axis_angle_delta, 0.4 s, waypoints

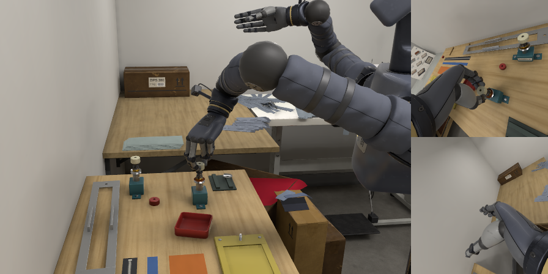R 462 -292 461, 91 37 -17, 37 -93 -4, 96, tips 15 -12 123, 21 106 124, 4 106 125, -13 107 122, -28 104 102. L 533 52 112, 0 0 -100, -49 -87 0, 17, tips 14 -30 124, 25 -61 125, 6 -62 125, -10 -43 56, -22 -41 51. Base. Camera 345 1055 545, 16 -93 -33, -98 -17 1

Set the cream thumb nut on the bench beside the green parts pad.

right position: 0.0 0.0 0.0; rotation: -0.01 -0.45 0.89 0.1
left position: 0.0 0.0 0.6; rotation: 0.00 0.00 1.00 36.0; gripper: 0.2; thumb: 0.2 -2.1 -0.7; index: -0.2 1.0 -0.4; middle: 0.0 1.1 -0.4; ring: 0.0 0.0 0.0; little: 0.1 0.1 0.1
base: 0.0 0.0 0.0
